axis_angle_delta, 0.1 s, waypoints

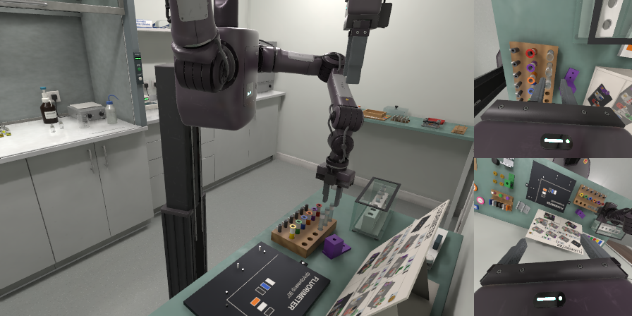R 391 -268 586, 0 0 -100, 0 100 0, 110. L 416 44 143, 0 0 -100, 91 -42 0, 29. Base. Camera 348 -857 639, -26 89 -38, 96 29 2

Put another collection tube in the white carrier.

right position: 0.0 -0.1 0.0; rotation: -0.52 -0.85 -0.02 0.1
left position: -2.1 -2.0 -1.2; rotation: 0.34 -0.08 -0.94 0.3
base: 0.0 0.0 0.0
